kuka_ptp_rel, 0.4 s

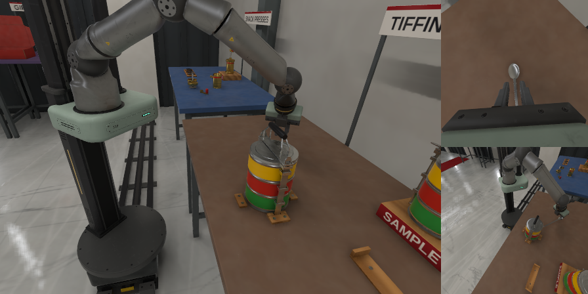R joints -1 59 31 76 -2 45 -81, 621 298 76, -7 42 -91, 99 17 0, 22. Torso joints 530. Base. Camera 804 -472 428, -43 76 -48, 86 51 4

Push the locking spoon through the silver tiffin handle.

PTP_REL {A1 -0.26, A2 2.33, A3 -0.39, A4 -0.28, A5 -0.46, A6 -1.86, A7 -0.61}
